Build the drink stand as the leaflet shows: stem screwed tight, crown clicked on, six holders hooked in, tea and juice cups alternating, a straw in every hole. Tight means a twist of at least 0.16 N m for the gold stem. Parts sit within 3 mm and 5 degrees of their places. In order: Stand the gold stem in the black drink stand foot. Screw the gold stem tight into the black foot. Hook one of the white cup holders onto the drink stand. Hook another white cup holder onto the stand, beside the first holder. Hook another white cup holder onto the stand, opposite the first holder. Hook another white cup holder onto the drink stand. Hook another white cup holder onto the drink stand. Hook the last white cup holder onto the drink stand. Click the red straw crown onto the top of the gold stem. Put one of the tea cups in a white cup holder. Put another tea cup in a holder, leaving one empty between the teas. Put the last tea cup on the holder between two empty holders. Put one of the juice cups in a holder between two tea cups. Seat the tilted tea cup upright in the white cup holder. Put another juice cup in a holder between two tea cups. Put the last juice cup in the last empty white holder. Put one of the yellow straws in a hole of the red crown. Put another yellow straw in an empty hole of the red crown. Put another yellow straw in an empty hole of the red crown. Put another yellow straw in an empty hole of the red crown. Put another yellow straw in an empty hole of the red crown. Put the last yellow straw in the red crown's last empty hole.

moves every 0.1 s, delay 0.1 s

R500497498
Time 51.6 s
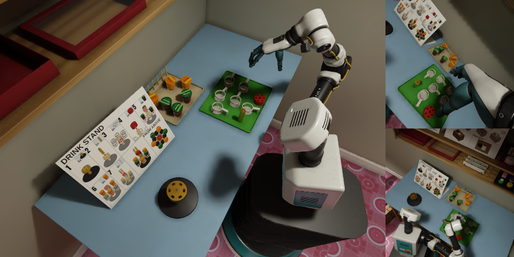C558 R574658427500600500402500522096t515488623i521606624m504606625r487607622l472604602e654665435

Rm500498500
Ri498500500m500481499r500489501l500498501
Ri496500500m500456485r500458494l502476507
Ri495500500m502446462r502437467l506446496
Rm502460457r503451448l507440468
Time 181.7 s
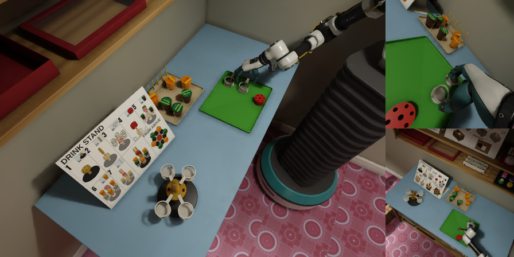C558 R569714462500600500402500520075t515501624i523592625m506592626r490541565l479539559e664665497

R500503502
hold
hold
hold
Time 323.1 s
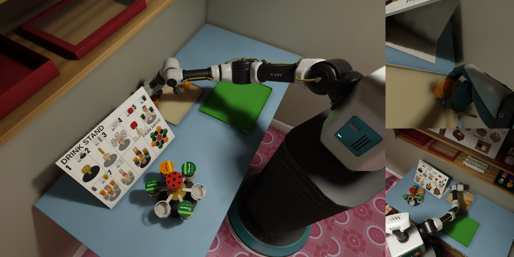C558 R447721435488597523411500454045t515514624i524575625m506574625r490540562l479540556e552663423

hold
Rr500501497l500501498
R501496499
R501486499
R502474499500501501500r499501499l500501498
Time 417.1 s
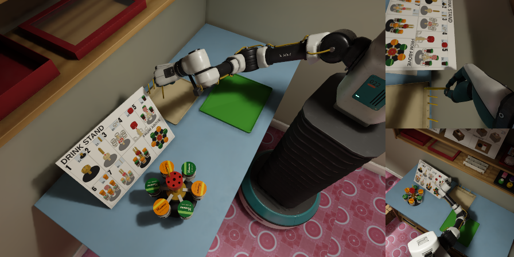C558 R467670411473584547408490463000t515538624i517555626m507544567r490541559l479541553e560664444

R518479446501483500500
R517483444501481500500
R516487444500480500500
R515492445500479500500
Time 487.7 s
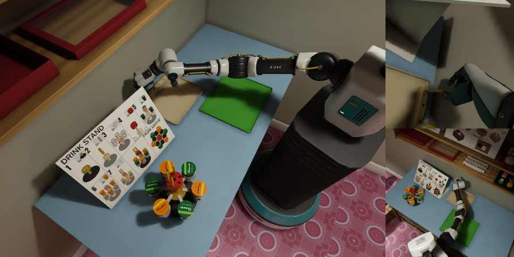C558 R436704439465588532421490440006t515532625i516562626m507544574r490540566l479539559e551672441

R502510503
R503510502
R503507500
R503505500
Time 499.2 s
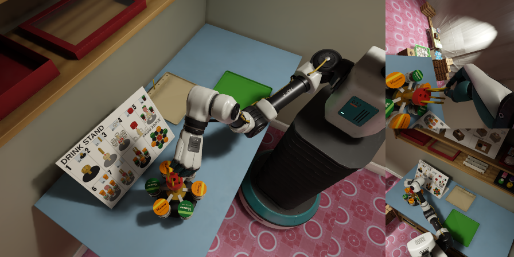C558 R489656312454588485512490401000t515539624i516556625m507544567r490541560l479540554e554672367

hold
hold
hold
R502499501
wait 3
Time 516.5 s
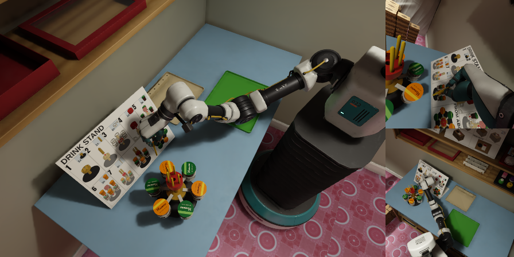C558 R462678347491599495410490457000t515539625i516555626m506544566r490541559l479541554e549678385

R500499500
hold
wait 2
R507490496501498500500
R514483490501496500500
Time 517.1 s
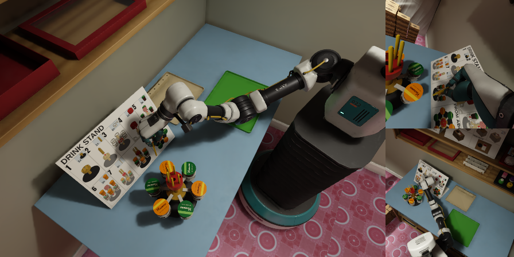C558 R462678347491599495410490457000t515539625i516555626m506544566r490541559l479541554e549677385

R521474483501494501500
R525470478501493501500
R529467475501494500500
R533469472500495499500
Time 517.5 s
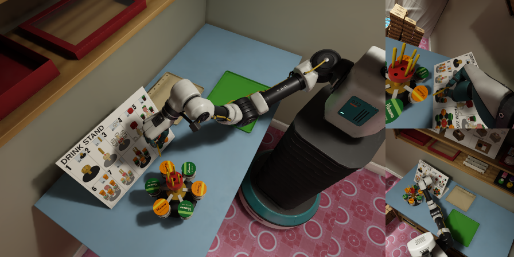C558 R468670342490599496414490450000t515539625i516555626m506544566r490541559l479541554e549675380

R536472470499499499500
R537476468499502499500
R534481467498506499500
R528485467498507499500
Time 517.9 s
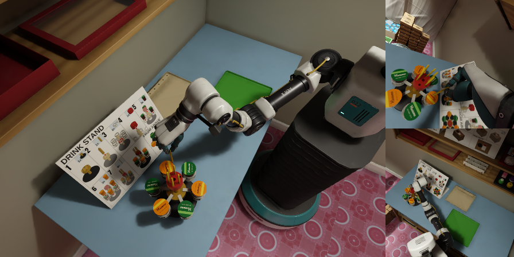C558 R482660330491600495415490449000t515539625i516555626m506544566r490541559l479541554e554672368

R512490471499505499500
R497495478501502500500
R490499487
R493502494501500501500
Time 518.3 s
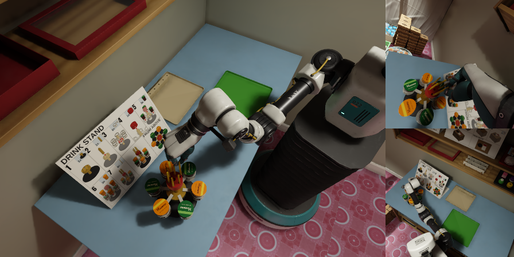C558 R487656318492600495411490454000t515539625i516555626m506544566r490541559l479541553e559668357

R498501498t502507497r500501499
R501499499
hold
hold
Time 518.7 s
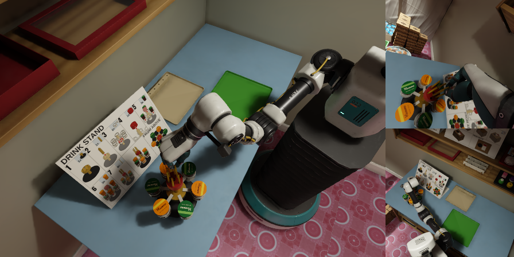C558 R485657317491600496412490454000t516538625i516554626m506544566r490541559l479541553e559667357

hold
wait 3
R503498500500500501500
R505499501501500502500
R508500501501500504500
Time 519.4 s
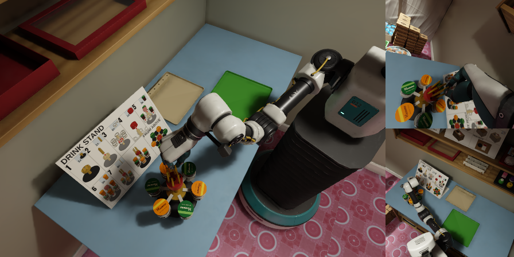C558 R485657317491599496412490454000t516538624i516554626m506544566r490542559l479541553e559667357

R509500501502500504500
R507500501501500503500
R504502501
R502504501500500501500
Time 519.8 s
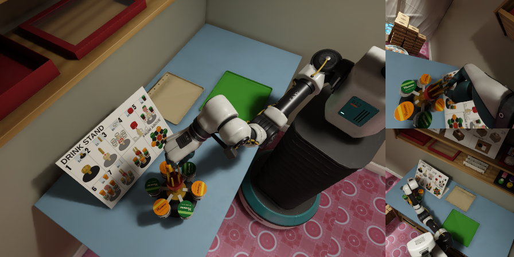C558 R487657317486599497412487454000t516538624i516554626m506544566r490542559l479541553e561670356

R501504500
R502504500
R503504499
R503504500
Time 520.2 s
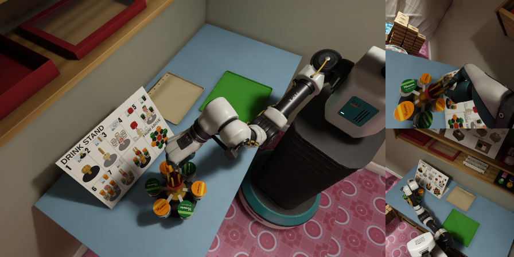C558 R487660317486599497412486454000t516538624i516554626m506544566r490542559l479541553e562673356

R503504499
R504504500
R505504499t500507498
R504503499
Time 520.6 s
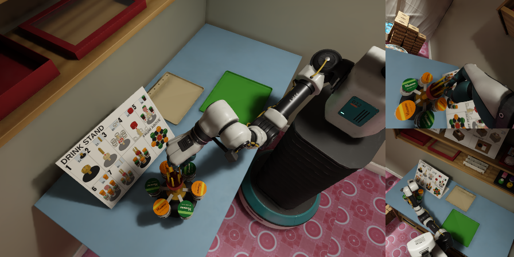C558 R488662317485599497412486454000t516538624i516554626m506544566r490542559l479541553e563675357

R503503499
R502503500
R502503500
R502502500
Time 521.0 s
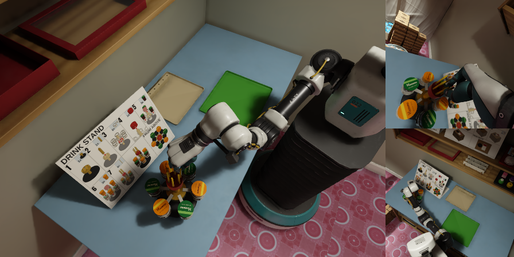C558 R488664317486599497412486454000t516538624i516554626m506544566r490542559l479541553e564676357

hold
R501499500
R500499500
R499499501
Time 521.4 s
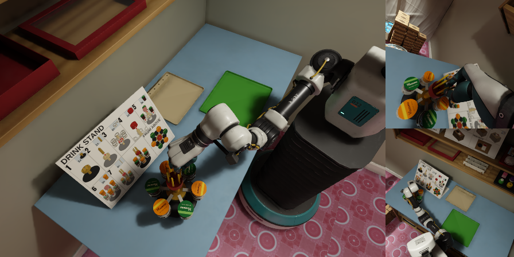C558 R488665317485599497412486454000t516538624i516554626m506544566r490542559l479541553e564677357

R498499501
R498499501
hold
hold
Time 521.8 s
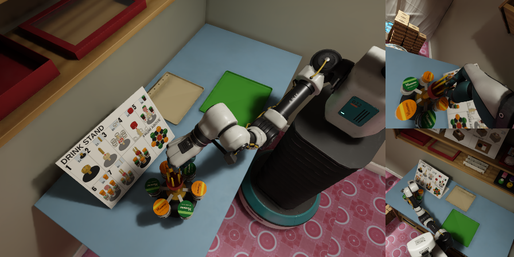C558 R487665317486599497412486454000t516538624i516554626m506544566r490542559l479541553e563677358

hold
Rt499498500i500501500
hold
hold
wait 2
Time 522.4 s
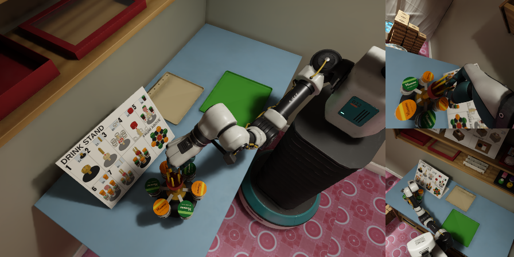C558 R487665317486599497412486454000t515536625i516555626m506544566r490542559l479541553e563677358

hold
hold
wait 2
R502489500t500496500i499507499m500501505r499500505l500499504
R501479500501501499500
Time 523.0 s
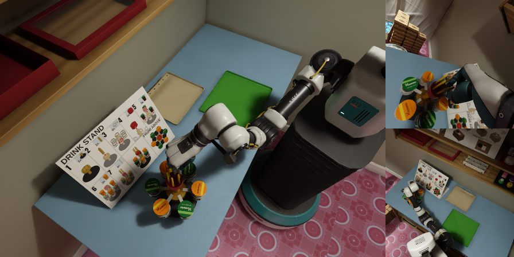C558 R487665317486599497412486454000t515536625i516555626m506544566r490542559l479541553e563677358

R495470501501503499500r500500504
R487469503501505498500m500500502r500500502l500500502
R474476507500509499500m500500502r500500502
R464484509500513499500
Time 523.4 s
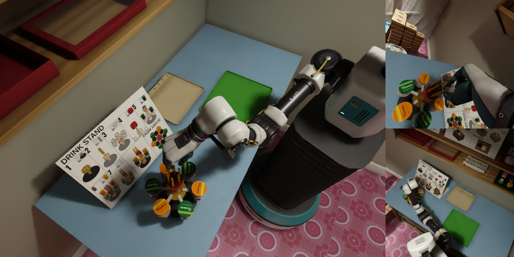C558 R485656318487599499410488457006t515532625i515561625m506545572r490541564l478540558e560668356

R460492510501515499500m500499501r500499501l501500501
R462493509501514499500t500499500m500499501r500499501
R470495507500512500500l500499501
R478495505500509501500
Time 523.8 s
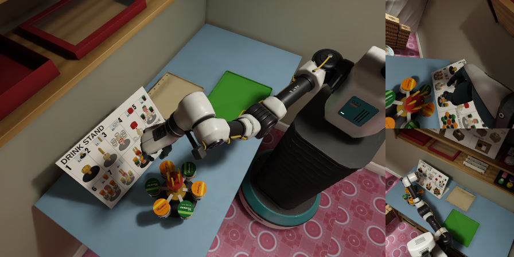C558 R469652322490599502404491474006t515532625i515562625m506544574r490541566l479540559e555653357

R488497503
R496497501500502501500
Rl501500500
hold
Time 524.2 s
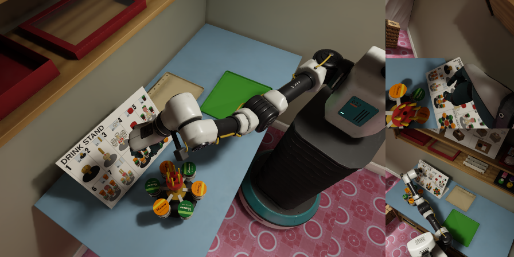C558 R463652323490599503402491482007t515531625i515562625m506544574r490540566l478539560e553645357

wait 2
Ri500501500
Rt500496501i500507502m500500505
Rt500483503i499521503m499505523
Rt500468501i504532501m498528543
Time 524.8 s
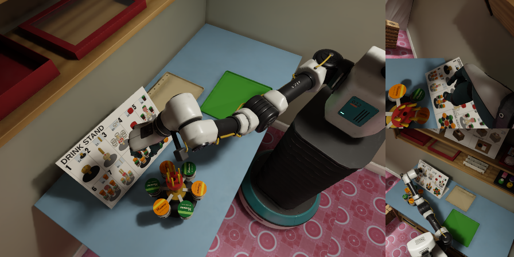C558 R463651323490599503402490483011t515529625i515567627m506543578r490540566l479539560e553645357

Rt501464497i505532497m498548543
Rt501474496i506523496m501554525
Ri505511497m502533506
Ri504504499m502517500
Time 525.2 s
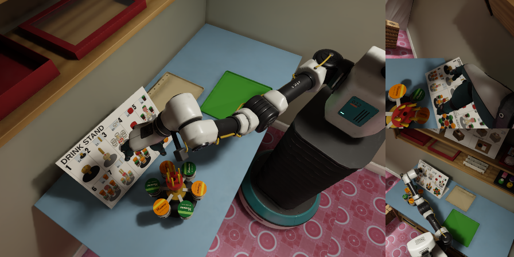C558 R463651323490599503402490482094t515490624i521604625m505596626r490540566l479539560e553645357

hold
R504498501t500504501i501492501m501493500
R512498505500500498500t500515501i500488501m500489499
R520498510501500495500t500515501i500487501m500489500
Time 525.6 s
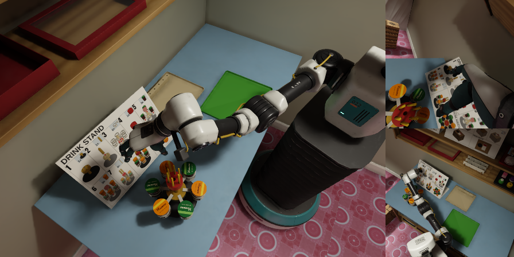C558 R463651323490599503402491483093t516491624i524600625m506600626r490540566l479539560e553646357

R527498514501500494500t499509500i500494500m499500500
R528498515501500494500i500497500m500496500r500500499l500500499
R520499510501500495500t500502500i500497500m500495500r500500501l500501500
Rt500502500r500500501l500501500
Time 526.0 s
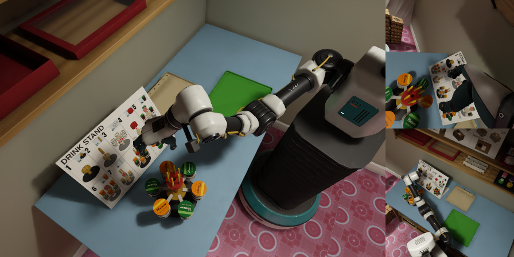C558 R473651328497600504402498483073t515503625i524591626m506593625r490540566l479539559e554653358

Ri500499500m500499500r500500501l500500501
Rt500506500i500498500m500498500r500500498l500500498
Rt500502500i500500499r500500499l500499500
R502495501t500505500i500498500m500496500r500500498l501500498
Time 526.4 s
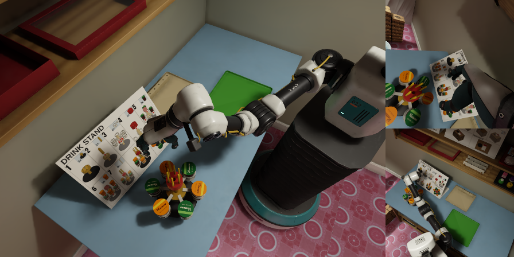C558 R474652329499600504402500482066t515508625i524588626m506589625r490540565l478539559e554653358

R503488501t500497500i500501500m500499500r500500501l501500501e501489502
R503478501m500501500e502479503
R503470501l500500501e503470503
R502472500500500501500e502470503
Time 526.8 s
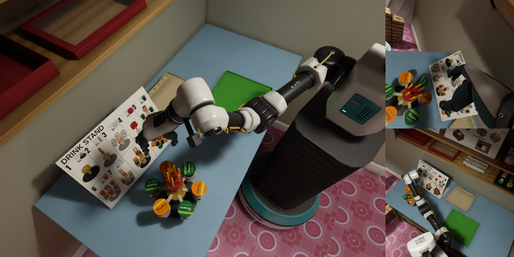C558 R474646329499600504402500482067t515506625i524589625m506588625r490540566l479539559e554649358

R501475500e503471503
R501476499500500500500e503471503
R501478499e502473503
R502481499e502477502
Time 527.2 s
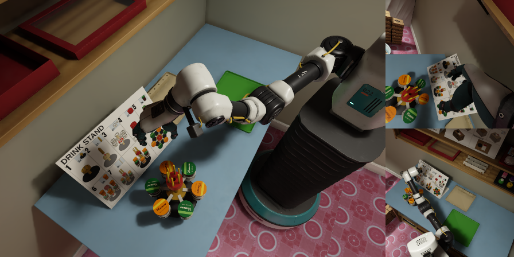C558 R474636329499600504402499482068t515505625i524589625m506588625r490540566l479539559e555637359

R502489500e502484503
hold
R501499500
hold
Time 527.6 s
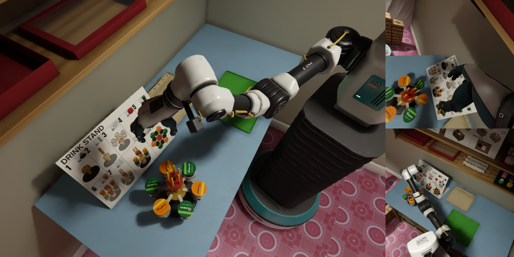C558 R474632329499600504402499482068t515505625i524589625m506588625r490540566l479539559e556630360

hold
R502495500
R503497500
R506505501500503500500
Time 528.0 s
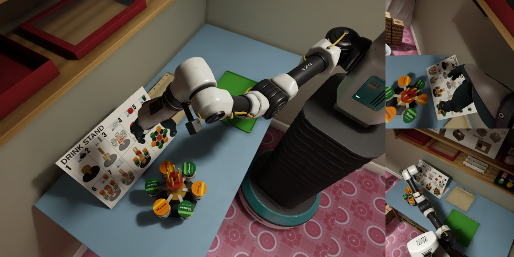C558 R473633329499600504402500483068t515505625i524589625m506588625r490540566l479539559e556630360

R509516502500507500500
R512529502500511500500
R514536502499514500500
R517543503499516500500
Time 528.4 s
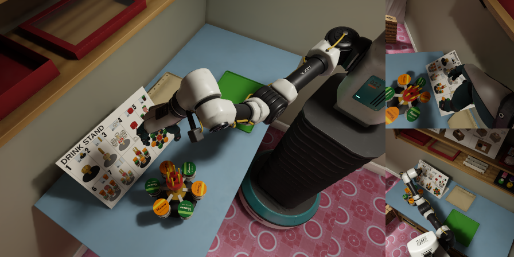C558 R477641329499600504400499493068t515505625i524589625m506588625r490540566l479539559e558637360

R518546504499517500500
R519549504499518500500
R519548504499518500500
R519548503499518500500
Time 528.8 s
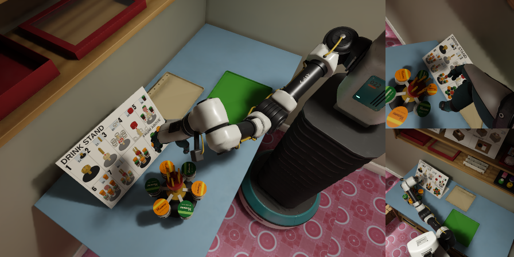C558 R483660331500600502401500517068t515505625i524589625m506588625r490540566l479539559e564654360

R519548504499518500500
R518545503499518500500
R517542503500516500500
R514535503500514500500
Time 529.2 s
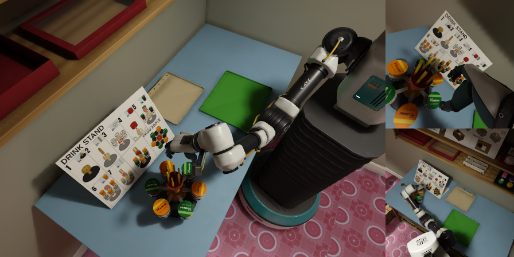C558 R490680332500600500409500541068t515505625i524589625m506588625r490540566l479539559e572666362

R512529502500511500500
R508519502500508500500
R506511501500504500500
R503504500
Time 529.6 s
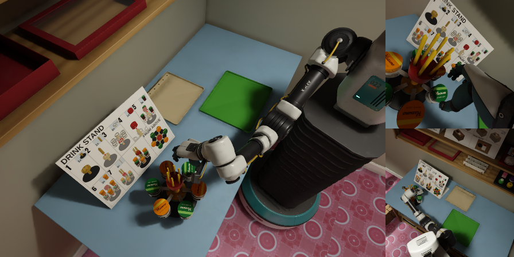C558 R494691333500600500415500553068t515505625i524589625m506588625r490540566l479539559e576671362

R502500500
hold
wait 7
R502508500500501501500
R502518499
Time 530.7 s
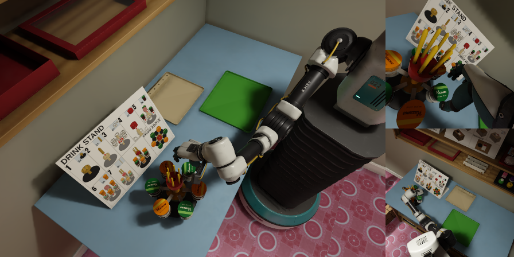C558 R494692333500600500416500554068t515505625i524589625m506588625r490540566l479539559e577672363

R502525499499501500500
R501523500
R501518501
R501514500
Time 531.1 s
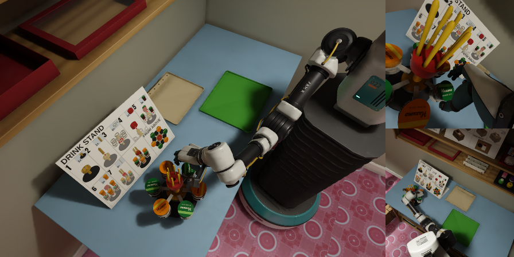C558 R494700333500600499416500555068t515505625i524589625m506588625r490540566l479539559e578674364

R502507500
R502502500
hold
hold
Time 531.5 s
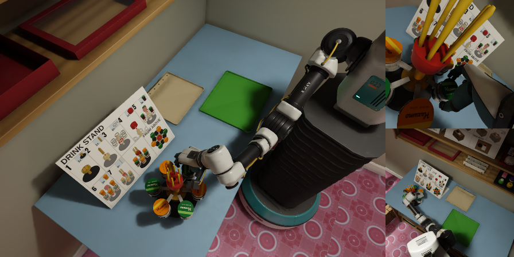C558 R494705333500600499416500555068t515505625i524589625m506588625r490540566l479539559e579676365

hold
Rt500504500i500495500m500495500
hold
Rt500504500i500495500m500495500
Rt500504500i500495500m500495500
Rt500504500i500495500m500495500
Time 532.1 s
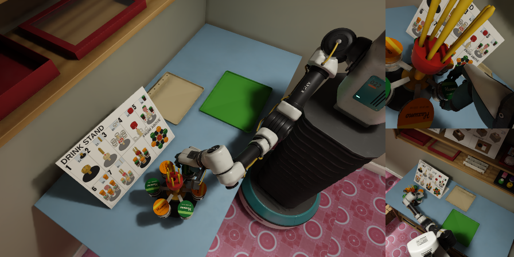C558 R494705333500600499416500555059t515509625i524583625m506583625r490540566l479539559e579676365

Rt500504500i500495500m500495500
Rt500504500i500495500m500495500
Rt500504500i500495500m500495500
Rt500504500i500495500m500495500
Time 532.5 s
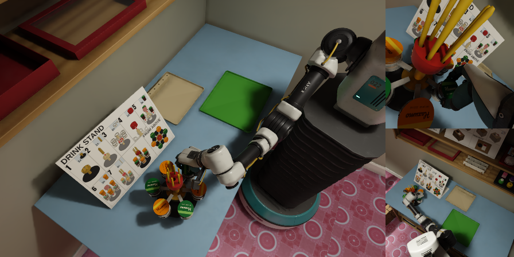C558 R494705333500600499416500555048t515514625i524577625m506577626r490540566l479539559e579676365

Rt500501500i500499500m500499500
Rt500506499i500498499m500498499r500500499l500500499
Rt501512498i499495499m500495498r500500497l500500497
Rt501515498i499493499m500493498l501500497
Rr500500497
Rt501515498i499492499m500492498r500500497l501501498
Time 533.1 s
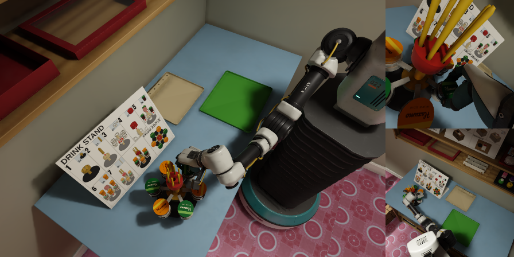C558 R494705333500600499416500555045t515515624i524575625m506575625r490540563l479539557e579676365

Rl501500498
Rr500500497l500500498
Rl500500498
R501497500t500515498r500501497l500500498
R501495500
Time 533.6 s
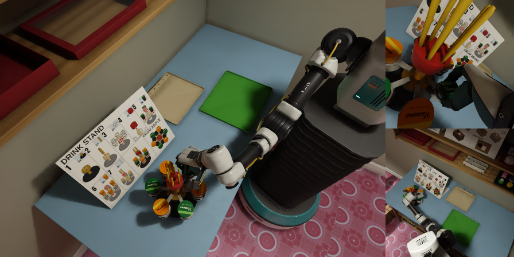C558 R494705333500600499416500555044t515515624i524575625m506575625r490540559l479540554e579676365

R502494499r500501498l500501498
hold
R502498499
R502500499t501515498r499501499l500501499
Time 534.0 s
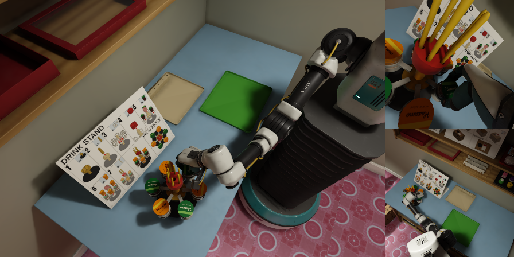C558 R494704333500600499416500555044t515515624i524575625m506575625r490541557l478541551e579675364

R502501500
hold
Rr500502499
hold
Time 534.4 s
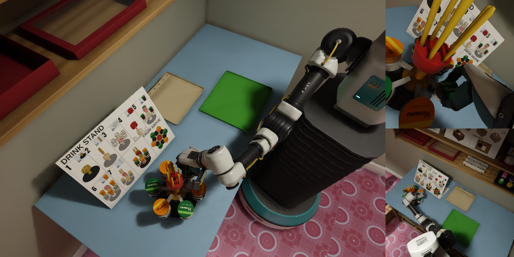C558 R494705333500600499416500555044t515515624i524575625m506575625r490542556l478542551e579676365

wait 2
R501498500t501508499i500496499m500496499
Rt500501500i500499500m500499500
R501499500t500498500i500502500m500502500
Rt500496500i500504500m500504500
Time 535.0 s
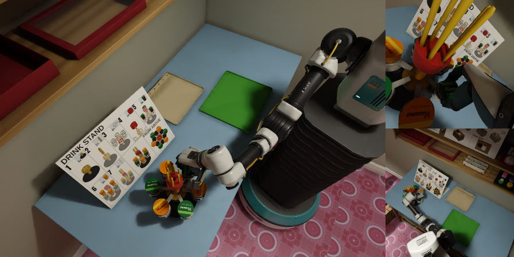C558 R494705333500600499416500555046t515514624i524575625m506575625r490543556l478542551e579676365

Rt500491500i500512500m500512500r500499502l500499501
Rt500490500i500512500m500512500r500499503l501498505
Rt500495500i500508500m500508500r500498506l500499504
Rr500499503l500499503
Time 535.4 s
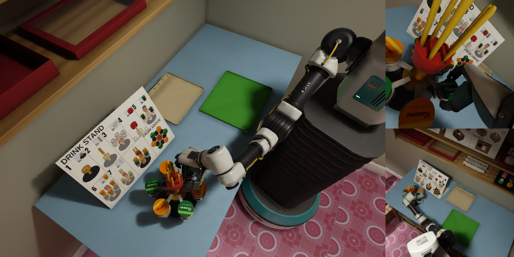C558 R494705333500600499416500555065t515506624i524586625m506586625r490542558l478540552e579676365

Rt500501500r500497504l501499504
R502497500r500498504l501499504
hold
R501496499
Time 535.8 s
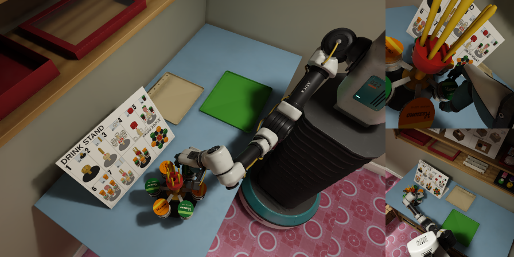C558 R494705333500600499416500555068t515505624i524588625m506588625r490539563l479539558e579676365

R501496499r500501501l500500501
R501495500r500501501
R502492500
R502487500
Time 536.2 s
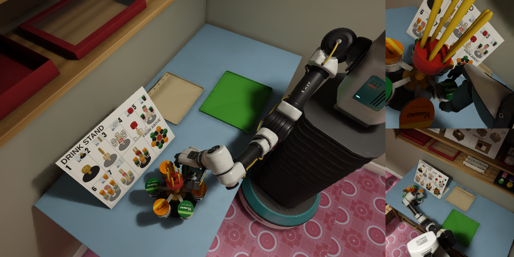C558 R494704332500600499416500555068t515505624i524588625m506588625r490540565l479539559e579675364

R502480500
R502476500
R501476500
R501480500
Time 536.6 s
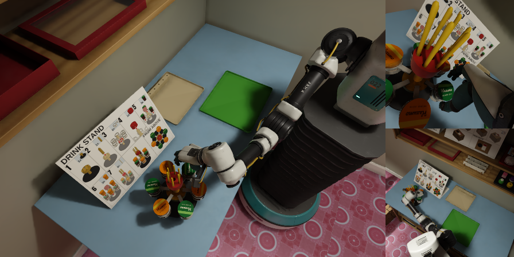C558 R494698332500600499416500555068t515505624i524588625m506588625r490540566l478539560e578674363

R501487500
hold
hold
R502498500
